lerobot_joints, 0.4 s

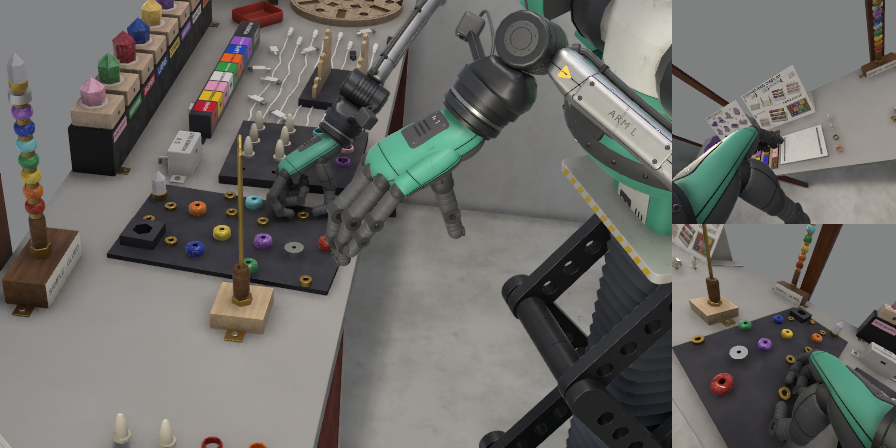R joints 34 88 -75 111 34 -11 73, 391 -340 808, 3 34 -94, 100 -6 1, 15, tips 17 26 106, 17 68 107, 6 44 73, -10 40 65, -21 39 59. L joints 88 74 -58 127 76 -89 49, 432 250 1174, 0 0 -100, -100 0 0, 96, tips 15 12 123, 21 -106 124, 4 -106 125, -13 -107 122, -28 -104 102. Torso joints 311. Base. Camera 712 1075 1751, -21 -81 -55, -97 23 4
{"right_j1.pos": 34.3, "right_j2.pos": 88.0, "right_j3.pos": -74.9, "right_j4.pos": 110.7, "right_j5.pos": 33.7, "right_j6.pos": -10.6, "right_j7.pos": 72.5, "right_grip.pos": 16, "right_thumb_x.pos": 17.1, "right_thumb_y.pos": 25.8, "right_thumb_z.pos": 105.6, "right_index_x.pos": 17.4, "right_index_y.pos": 68.3, "right_index_z.pos": 106.9, "right_middle_x.pos": 6.4, "right_middle_y.pos": 43.8, "right_middle_z.pos": 73.1, "right_ring_x.pos": -9.8, "right_ring_y.pos": 40.2, "right_ring_z.pos": 65.2, "right_little_x.pos": -21.0, "right_little_y.pos": 39.3, "right_little_z.pos": 58.7, "left_j1.pos": 88.1, "left_j2.pos": 74.2, "left_j3.pos": -58.1, "left_j4.pos": 126.7, "left_j5.pos": 76.0, "left_j6.pos": -89.0, "left_j7.pos": 49.5, "left_grip.pos": 100, "left_thumb_x.pos": 15.1, "left_thumb_y.pos": 12.0, "left_thumb_z.pos": 123.1, "left_index_x.pos": 21.1, "left_index_y.pos": -105.7, "left_index_z.pos": 124.2, "left_middle_x.pos": 4.0, "left_middle_y.pos": -106.3, "left_middle_z.pos": 125.3, "left_ring_x.pos": -12.5, "left_ring_y.pos": -106.8, "left_ring_z.pos": 121.6, "left_little_x.pos": -28.1, "left_little_y.pos": -104.4, "left_little_z.pos": 102.2, "t1.pos": 311.4, "forward.pos": 0.0, "left.pos": 0.0, "turn_left.pos": 0.0}

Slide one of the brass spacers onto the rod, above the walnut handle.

{"right_j1.pos": 33.8, "right_j2.pos": 87.4, "right_j3.pos": -74.9, "right_j4.pos": 109.9, "right_j5.pos": 32.3, "right_j6.pos": -10.4, "right_j7.pos": 73.6, "right_grip.pos": 12, "right_thumb_x.pos": 17.1, "right_thumb_y.pos": 28.9, "right_thumb_z.pos": 105.7, "right_index_x.pos": 17.2, "right_index_y.pos": 63.8, "right_index_z.pos": 106.4, "right_middle_x.pos": 5.9, "right_middle_y.pos": 43.6, "right_middle_z.pos": 71.8, "right_ring_x.pos": -9.8, "right_ring_y.pos": 40.2, "right_ring_z.pos": 64.4, "right_little_x.pos": -21.0, "right_little_y.pos": 39.4, "right_little_z.pos": 58.2, "left_j1.pos": 88.1, "left_j2.pos": 74.2, "left_j3.pos": -58.1, "left_j4.pos": 126.6, "left_j5.pos": 76.0, "left_j6.pos": -89.0, "left_j7.pos": 49.4, "left_grip.pos": 100, "left_thumb_x.pos": 15.1, "left_thumb_y.pos": 12.0, "left_thumb_z.pos": 123.1, "left_index_x.pos": 21.1, "left_index_y.pos": -105.7, "left_index_z.pos": 124.2, "left_middle_x.pos": 4.0, "left_middle_y.pos": -106.3, "left_middle_z.pos": 125.3, "left_ring_x.pos": -12.5, "left_ring_y.pos": -106.8, "left_ring_z.pos": 121.6, "left_little_x.pos": -28.1, "left_little_y.pos": -104.4, "left_little_z.pos": 102.2, "t1.pos": 311.4, "forward.pos": 0.0, "left.pos": 0.0, "turn_left.pos": 0.0}
